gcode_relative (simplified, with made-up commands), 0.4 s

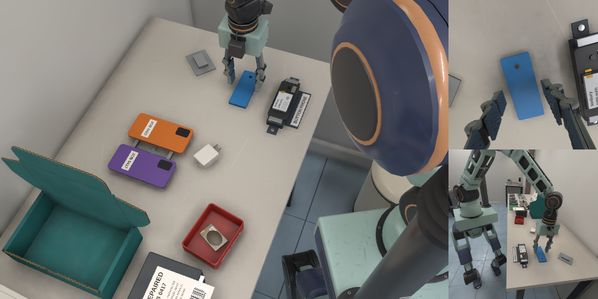R 509 242 42, 0 0 -100, -49 -87 0, 58. Base. Camera -219 337 917, 52 -2 -85, -12 -99 -5

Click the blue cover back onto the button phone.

G91 G1 X0.0 Y0.1 Z-2.5
